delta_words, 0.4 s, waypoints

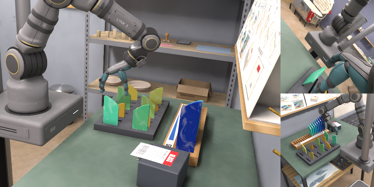R -63 345 974, 0 100 0, -98 0 18, 74, tips 12 -4 105, 18 83 105, 3 82 105. Base. Camera 498, 3 34 94, 100 -8 0

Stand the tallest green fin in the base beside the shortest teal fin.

R left 6 down 51 ccw 4 close 1t500501500i500499500m500499500 B500500500
